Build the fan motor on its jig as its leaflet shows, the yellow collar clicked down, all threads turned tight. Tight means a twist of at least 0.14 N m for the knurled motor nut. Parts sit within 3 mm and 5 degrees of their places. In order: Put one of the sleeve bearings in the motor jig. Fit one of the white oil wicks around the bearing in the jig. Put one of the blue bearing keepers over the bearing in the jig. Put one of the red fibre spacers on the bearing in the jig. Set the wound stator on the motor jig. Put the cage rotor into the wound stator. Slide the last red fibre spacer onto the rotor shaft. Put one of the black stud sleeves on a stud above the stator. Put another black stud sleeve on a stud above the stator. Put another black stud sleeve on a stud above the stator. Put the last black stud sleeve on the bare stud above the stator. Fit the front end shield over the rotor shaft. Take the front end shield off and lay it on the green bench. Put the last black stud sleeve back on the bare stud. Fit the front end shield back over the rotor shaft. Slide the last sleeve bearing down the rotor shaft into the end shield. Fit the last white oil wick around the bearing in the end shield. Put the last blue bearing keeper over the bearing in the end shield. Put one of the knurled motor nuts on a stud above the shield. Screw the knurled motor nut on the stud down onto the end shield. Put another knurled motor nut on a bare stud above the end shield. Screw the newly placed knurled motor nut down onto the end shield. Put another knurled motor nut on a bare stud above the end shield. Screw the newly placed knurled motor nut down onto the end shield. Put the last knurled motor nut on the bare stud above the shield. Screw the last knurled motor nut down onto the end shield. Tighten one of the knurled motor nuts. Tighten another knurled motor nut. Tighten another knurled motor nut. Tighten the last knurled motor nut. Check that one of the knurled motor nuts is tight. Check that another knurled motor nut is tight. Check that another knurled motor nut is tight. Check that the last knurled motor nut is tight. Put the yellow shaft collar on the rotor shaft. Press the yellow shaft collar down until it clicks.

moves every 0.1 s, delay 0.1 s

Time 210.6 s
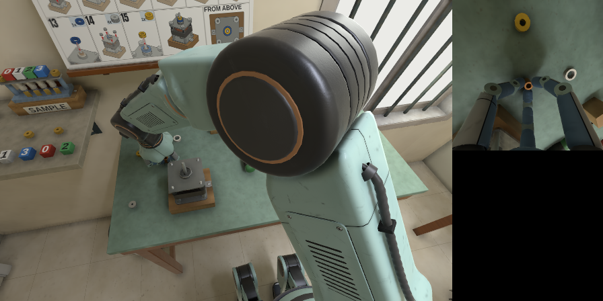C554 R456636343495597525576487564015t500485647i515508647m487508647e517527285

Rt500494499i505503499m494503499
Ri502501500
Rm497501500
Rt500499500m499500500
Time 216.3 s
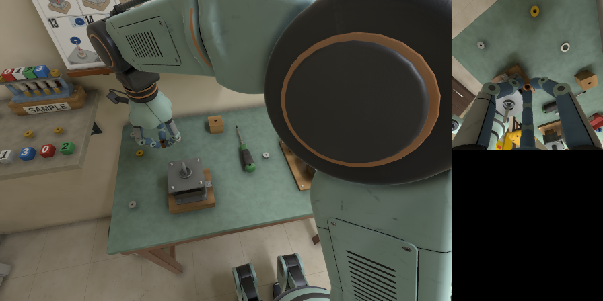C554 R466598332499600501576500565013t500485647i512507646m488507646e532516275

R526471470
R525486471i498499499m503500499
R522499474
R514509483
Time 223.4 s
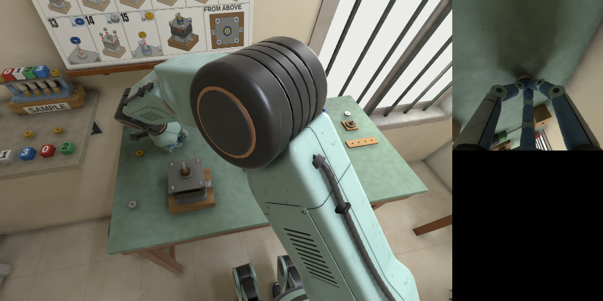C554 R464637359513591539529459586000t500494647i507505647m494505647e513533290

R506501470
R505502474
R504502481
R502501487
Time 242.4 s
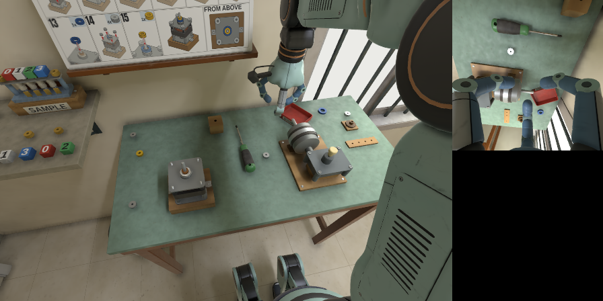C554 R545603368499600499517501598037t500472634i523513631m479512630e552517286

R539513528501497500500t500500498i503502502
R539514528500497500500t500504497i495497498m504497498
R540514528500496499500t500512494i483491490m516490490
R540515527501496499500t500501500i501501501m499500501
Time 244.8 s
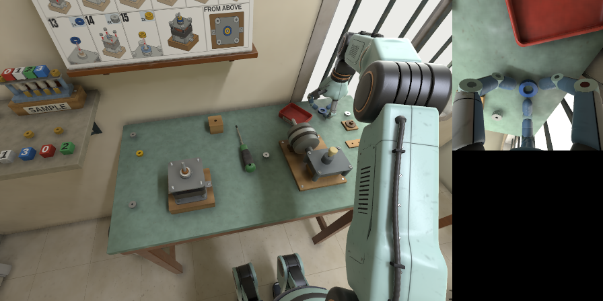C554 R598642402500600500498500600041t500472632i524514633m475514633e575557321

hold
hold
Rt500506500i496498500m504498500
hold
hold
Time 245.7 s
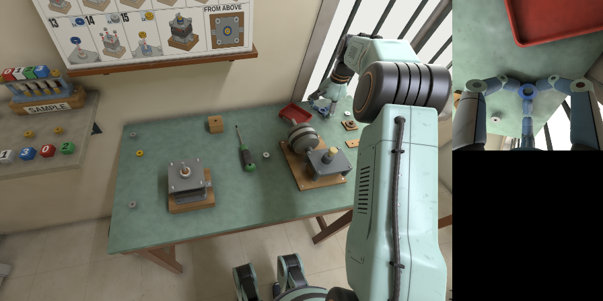C554 R598642402500600500498500600029t500478633i520511633m480511633e575557321

Rt500499499m501500499
hold
R500499500
R500494500i499500500
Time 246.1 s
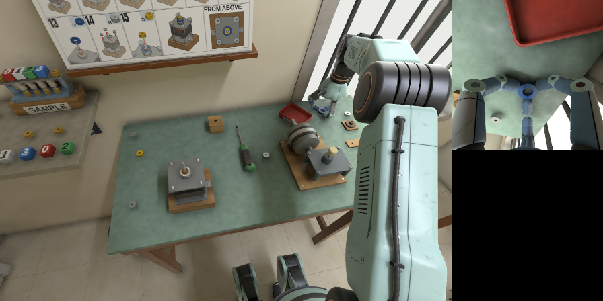C554 R598642402500600500498500600030t500477632i520511632m480511632e575557321

R500487500
R500483500
R500489500
R500496500
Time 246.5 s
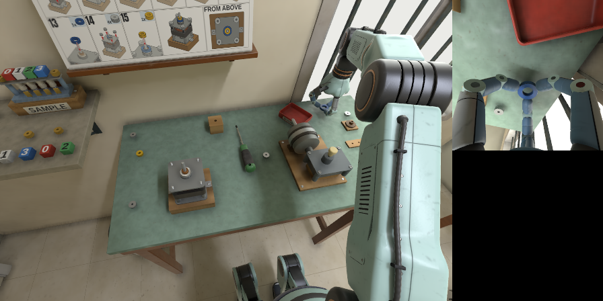C554 R598637402500600500498500600030t500477632i520511632m480511632e575555320

hold
hold
R498490497
R494479492
R483471480
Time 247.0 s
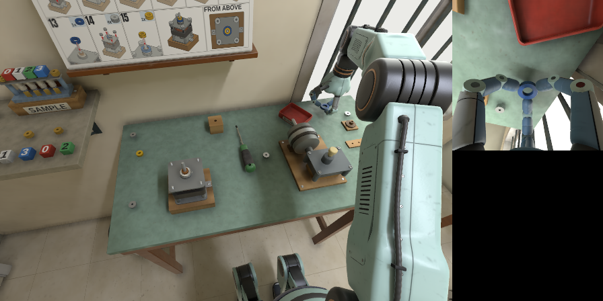C554 R597634401500600500498500600030t500477632i520511632m480511632e574551318

R473468469500501500500
R464469463
R459473460499501500500
R456476460499502500500
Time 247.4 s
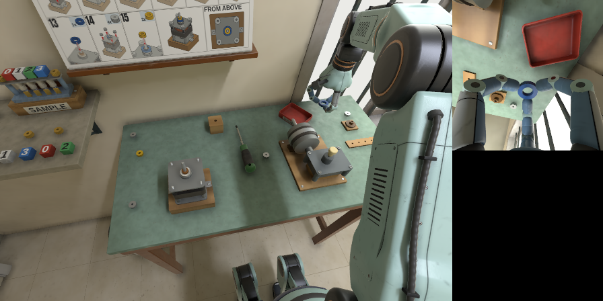C554 R585621388500600501500499600030t500477632i520511632m480511632e565531304

R454478460
R451480461
R451482462499501501500
R449483463499502501500
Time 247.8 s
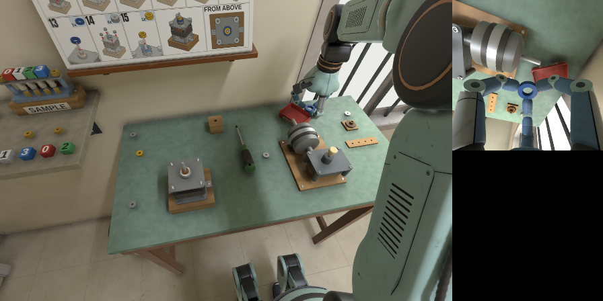C554 R565612371500600501501499600030t500477632i520511632m480511632e556518287

R449484463
R449485464499501500500
R448485465
R446486466499501500500
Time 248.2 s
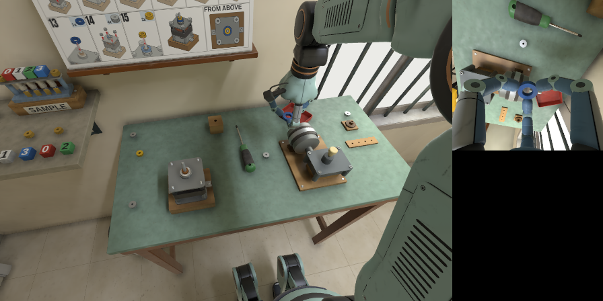C554 R543605355501600501503499600030t500477632i520511632m480511632e552511272

R446487466
R445488466499501501500
R445490467
R445491469499501501500
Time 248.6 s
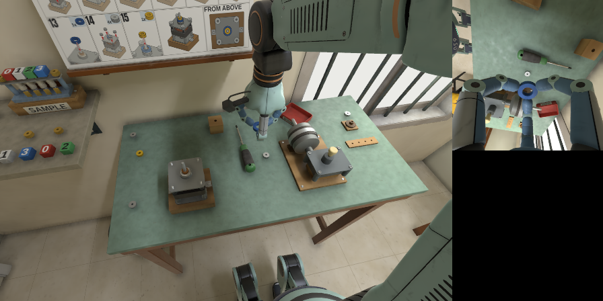C554 R520600340501600501505499600030t500477632i520511632m480511632e551508263

R444491469
R443493469500501501500
R444495469
R447499472
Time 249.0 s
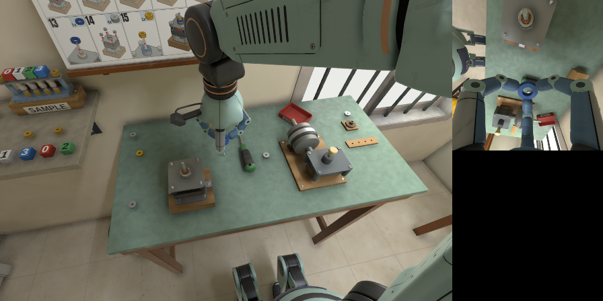C554 R496596326500600501506499600030t500477632i520511632m480511632e549508262

R454503477499501501500
R468511484
R482517491
R493522497
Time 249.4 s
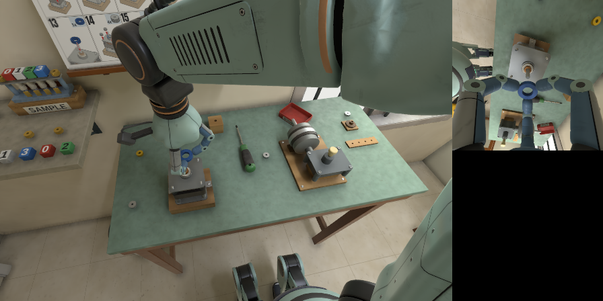C554 R480599317500600500507500600030t500477632i520511632m480511632e544509265

R497522500
R499514500500500500500
R500505500
hold
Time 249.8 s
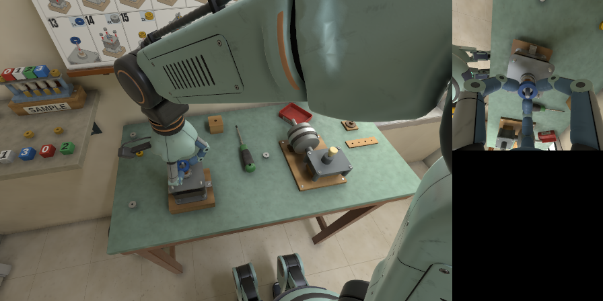C554 R479606316500600500507500600030t500477632i520511632m480511632e542510267

hold
R501504500
R501507500
R501507501
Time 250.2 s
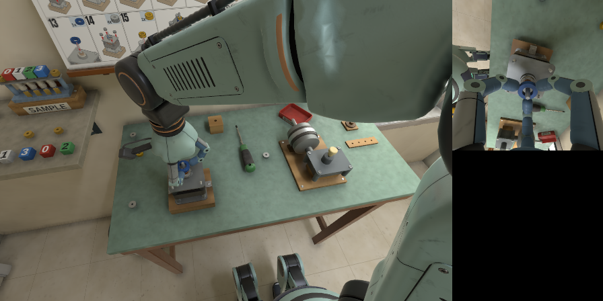C554 R479608316500600500507500600030t500477632i520511632m480511632e541510267

R500506501
R500505500
R500504500
R500505500
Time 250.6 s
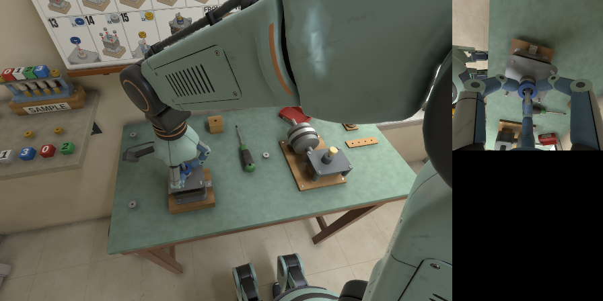C554 R479610317500600500507500600030t500477632i520511632m480511632e541511268

R500505500
R500503500
hold
Rt500499500i500500499m500500499
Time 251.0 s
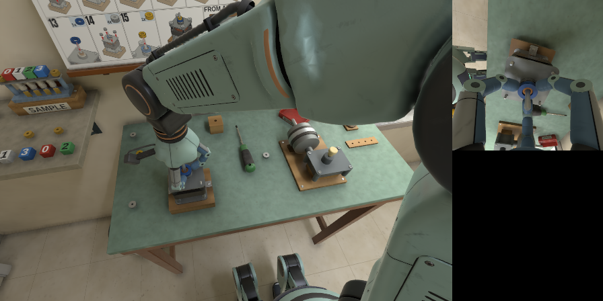C554 R479612317500600500507500600031t500476632i520512632m480511632e540511268

Rt500498500i502501500m498501500
Rt500497501i503502501m497502501
Rm497502501
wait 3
R500492500
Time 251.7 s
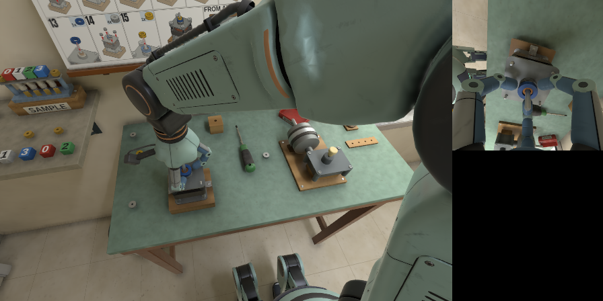C554 R479612317500600500507500600037t500474633i523513633m477513633e540511268

R500483500
R500474500
R499470500
R499473500
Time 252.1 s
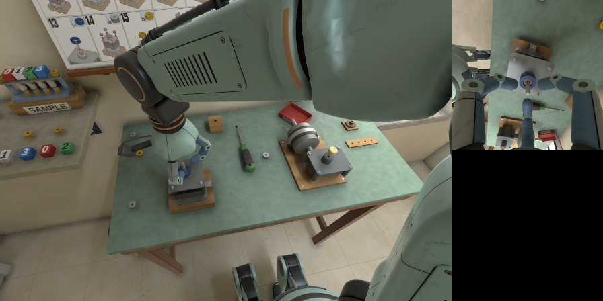C554 R479602317500600500507500600037t500474633i523513633m477513633e543509266

R500480500
R500489500
hold
hold
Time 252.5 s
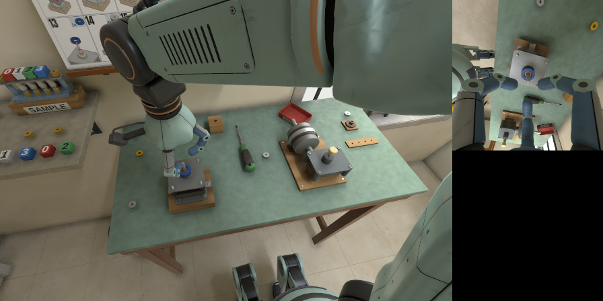C554 R479596317500600500507500600037t500474633i523513633m477513633e544509265

hold
Rt500497502i502501502m498501502
Rt500486510i512507510m488507510
Rt500469515i530517516m471517516
Rt500457512i540523512m461523512
Rt500459504i536521504m465521504
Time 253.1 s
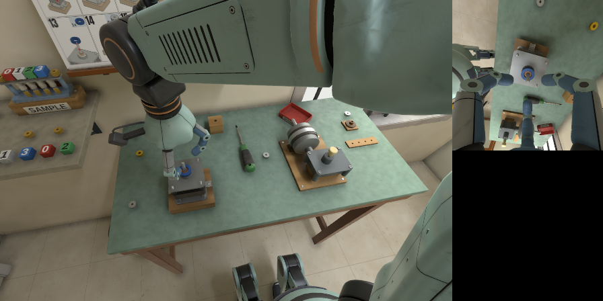C554 R479596317500600500507500600079t500453646i541524647m459524646e544509265

Rt500473499i522513498m477513498
hold
Rm496502499
hold
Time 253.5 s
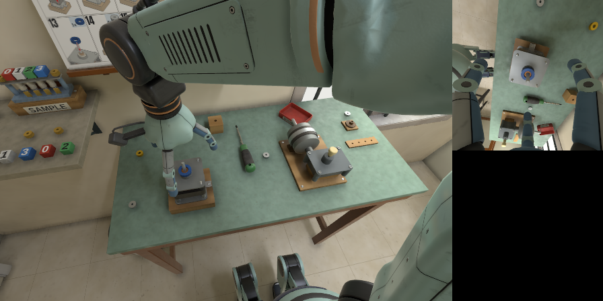C554 R479596317500600500507500600142t500418647i570541647m429541647e544509265

R500498500t500512500i490494500m510494500
R499495500
R497494499t500511499i491495499m510495499
R495495499t500507499i492495499m509495499
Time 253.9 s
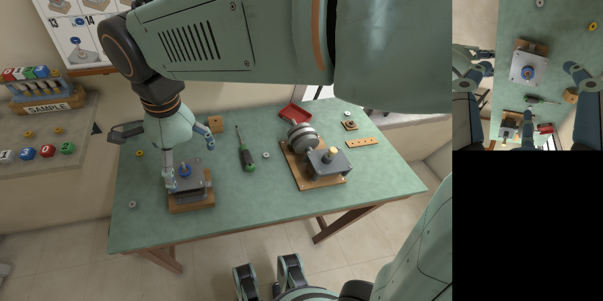C554 R478594316500600500507500600124t500430647i560535647m439535647e544509265

R492496498t500506500i491495500m510495500
R490497498500499500500t500505500i490494500m511494500
R489497498t500505500i490494500m511494500
R488498497t500507500i490494500m510494500
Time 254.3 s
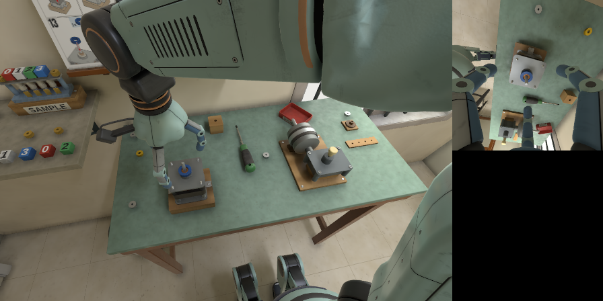C554 R474593316500600500506500600102t500437647i550529647m451528647e542509266

R486500496500499500500t500508500i490494500m510494500
R485501496t500509500i490494500m510494500
R486503497500499500500t500509500i490494500m510494500
R485505497t500509500i490494500m510494500
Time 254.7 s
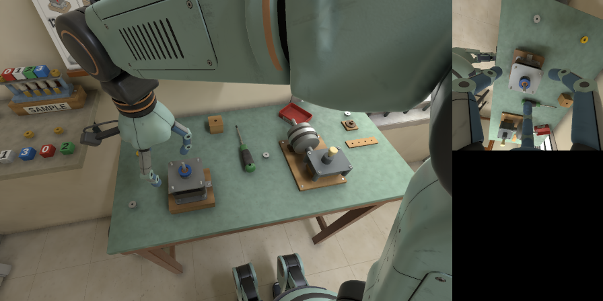C554 R468593314500600500505500600077t500447647i538522647m463522647e539511267

R485507496t500508500i489494500m510494500
R485509496500499500500t500511500i489494500m510494500
R485510496t500512500i489494500m510494500
R485512496500499500500t500512500i491495500m509495500
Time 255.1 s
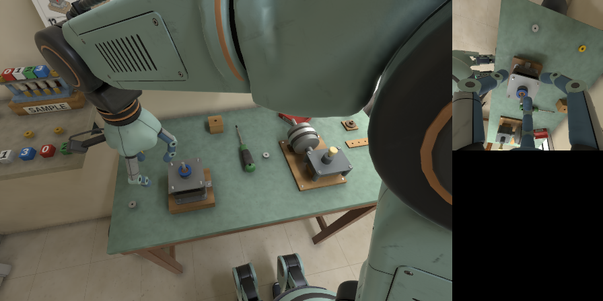C554 R462597312501600500504500600051t500460647i526515647m474515647e534513269

R486513496500499501500t500513500i495497500m504497500
R486514497500499501500t500513500i496498500m504498500
R487514497500499500500t500505499i493496498m506496498
R488514497500499500500t500516493i477487488m523487488
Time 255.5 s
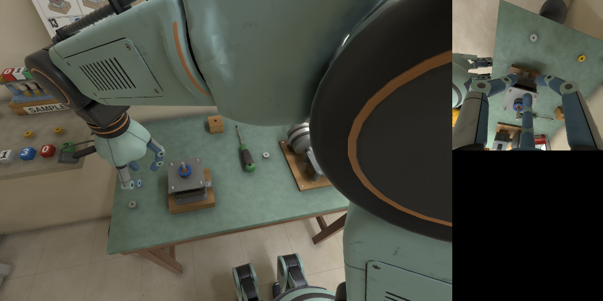C554 R456603311500600500502500600031t500474647i519511647m480511646e528515271

R488514497t500506498i494496497m506497497
R488515497500499500500t500515495i487492492m513492492
R488516497t500495504i513507506m488507506
R489516497500499501500
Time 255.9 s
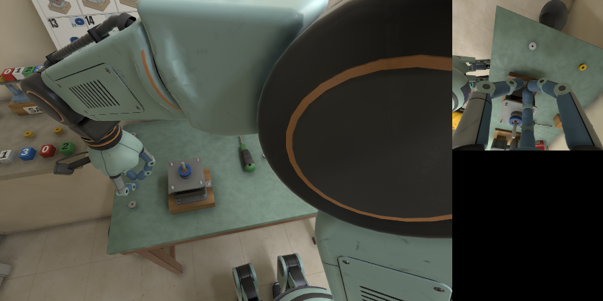C554 R450609309501600500501500600005t500486643i507504641m492504641e523518273

R490515497t500492504
R490515497500499500500
R489516497
R490516497
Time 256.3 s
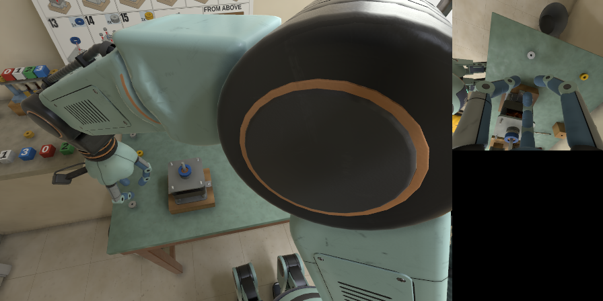C554 R446616308501600500500500600028t500478647i519511647m481511646e518520274

R490515497
R491515498500499501500
R492514498
R493513498
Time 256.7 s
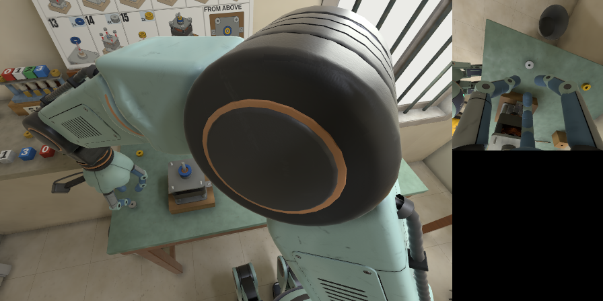C554 R442623307500600500499500600029t500478647i520511647m481511646e514523275

R494512498
R495511499
R496510499
R497509499500499500500
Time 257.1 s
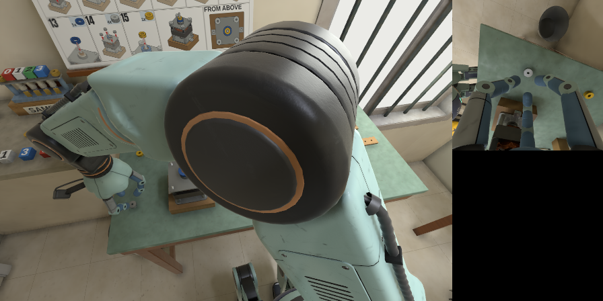C554 R440628306500600500499500600029t500478647i520511647m481511646e511526276

R498508499
R499507500500500500500
R500506500
R500505500
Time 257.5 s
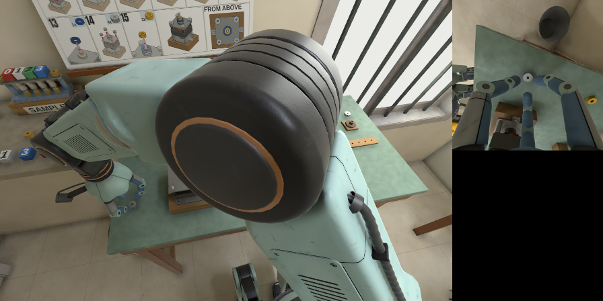C554 R439631306500600500498500600029t500478647i520511647m481511646e510527277

R500504500
hold
hold
hold
R500506500
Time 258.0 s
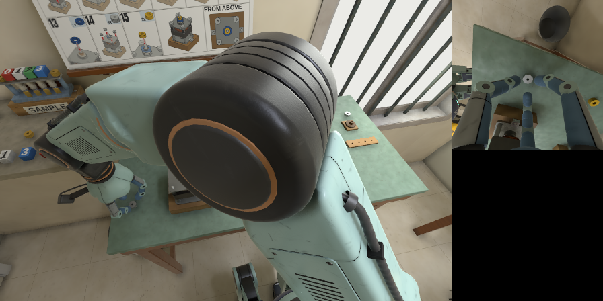C554 R439632306500600500498500600029t500478647i520511647m481511646e509527277

R500512499
R499514499
R500513500
R500510500
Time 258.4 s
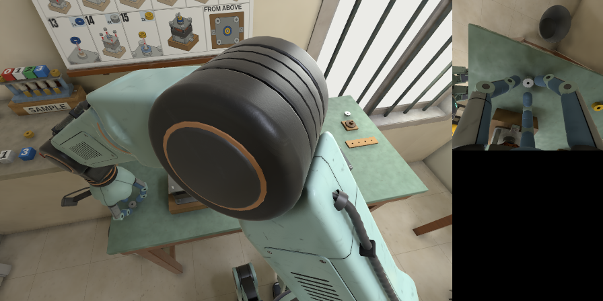C554 R439636306500600500498500600029t500478647i520511647m481511646e507529278

R500506500
R500503500
Rt500505500i496498500m504498500
hold
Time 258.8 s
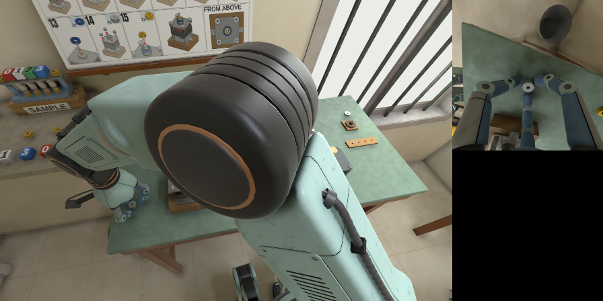C554 R439638306500600500498500600029t500478647i519511646m481511646e507529278

Rt500505500
Rt500506500i496498500m504498500
Rt500506500i496498500m504498500
Rt500506500i496498500m504497500
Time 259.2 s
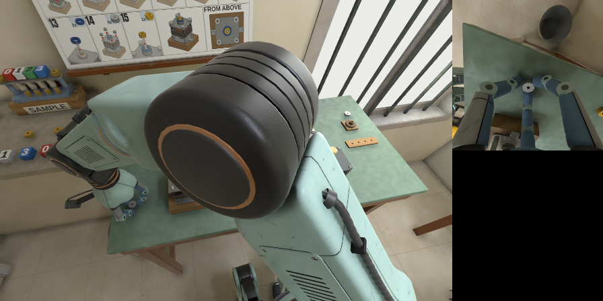C554 R439638306500600500498500600019t500483647i516509647m485509647e507529278

Rt500502499i498499499m502499499
Rt500503498i496498498m503498498
hold
R500500500
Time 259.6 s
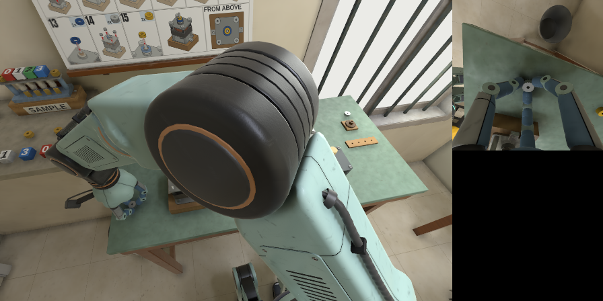C554 R439638306500600500498500600017t500484647i515508647m485508647e507529278

R500495500i497499499m503499499
R500488500
R500483500
R500488500
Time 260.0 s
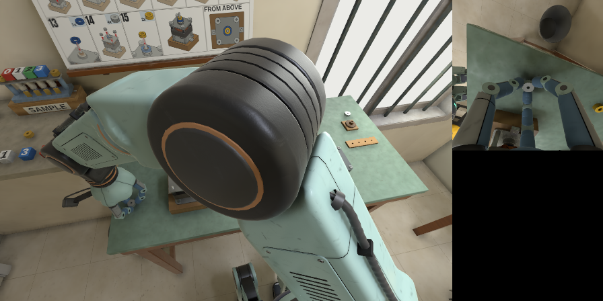C554 R439634306500600500498500600017t500484647i515509647m485508647e509528277

Rm504499498
hold
hold
R502488501500499500500
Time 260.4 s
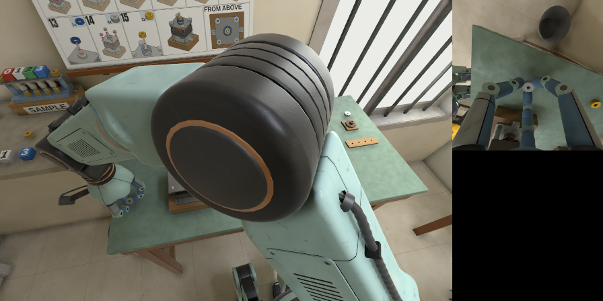C554 R439633306500600500498500600017t500484647i515509647m486508646e509527277

R505475503500497500500
R515462506500492500500
R525454511500486500500
R534451515500481500500
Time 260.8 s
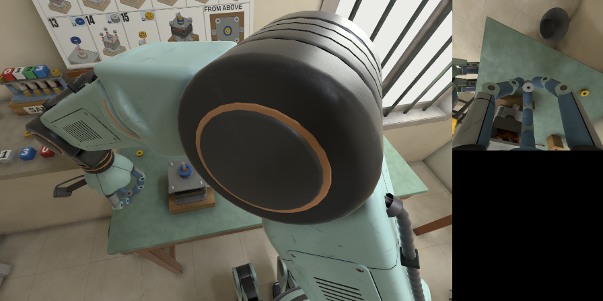C554 R445618309499600500486500599017t500485647i515509647m486508646e518521275

R541453518499477499500
R546459521499473499500
R550464522500470499500
R554474523500469499500
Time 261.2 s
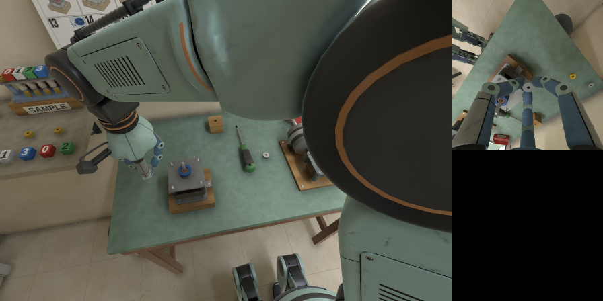C554 R464600317499600500450500587017t500485647i515509647m486508646e534513271

R554484523500469500500
R545500519500475499500
R534513514500481499500
R520522508500489499500
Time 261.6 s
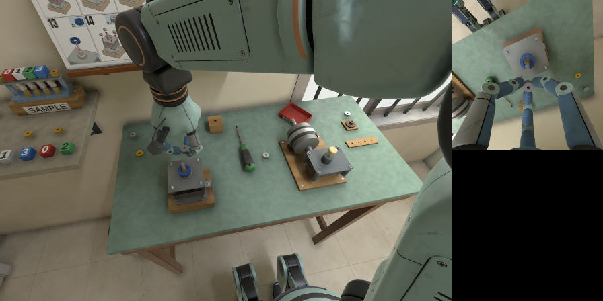C554 R483598325499600500422500562017t500485647i515509647m486508646e543510268

R509522504
R502514501500499499500
hold
hold
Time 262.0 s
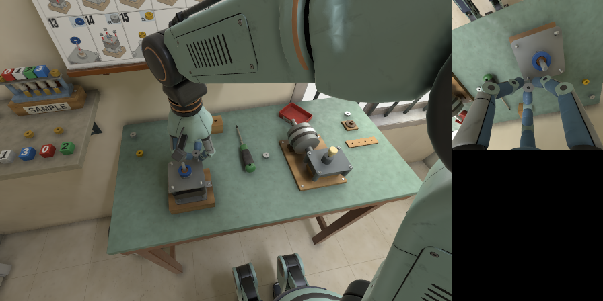C554 R486604326500600500419500559017t500485647i515509647m486508646e543510269

hold
R500504501
R500508501
R501508501t500502499i496498498m503499499
R500506500
